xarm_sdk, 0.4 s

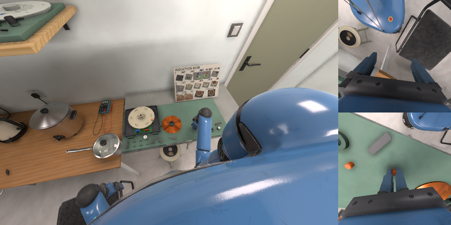R 364 -394 835, 11 3 -99, -23 97 0, 13. L 221 248 861, 0 0 -100, -20 98 0, 94. Base. Camera 94 -32 1620, 51 -26 -82, -45 -89 0
right.set_servo_cartesian([364.2, -394.2, 834.7, 180.0, 6.7, -166.6])
right.set_gripper_position(114)
left.set_servo_cartesian([220.6, 248.1, 861.0, -179.9, -0.2, -168.6])
left.set_gripper_position(850)
base.move(0.0, 0.0, 0.0)

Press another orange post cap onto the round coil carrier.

right.set_servo_cartesian([378.5, -381.7, 852.1, 180.0, 6.8, -166.6])
right.set_gripper_position(0)
left.set_servo_cartesian([220.7, 248.1, 861.0, -179.9, -0.2, -168.6])
base.move(0.1, -0.1, 0.0)
